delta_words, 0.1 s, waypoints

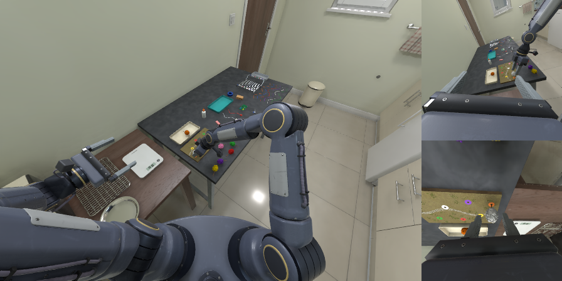R -79 668 472, -44 87 23, -47 0 -88, 47. L -325 423 294, 52 24 82, 70 43 -57, 110. Camera 741, 0 77 64, 100 0 0

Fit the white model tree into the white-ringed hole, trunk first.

R left 10 down 19 away 5 tipaway 0 L left 1 near 1 tipaway 0
